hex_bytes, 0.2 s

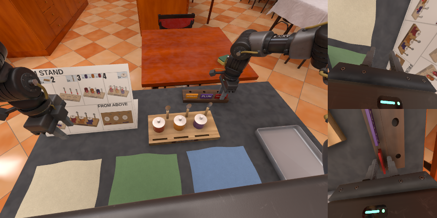R 311 537 504, 0 100 0, 1 0 100, 27. L -335 415 226, 0 100 0, -9 0 100, 40. Base. Head -7 53. Camera 586, 0 80 61, 100 0 0

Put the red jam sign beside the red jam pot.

7FF803804800800800CA9800800800800800800A33800800800800800
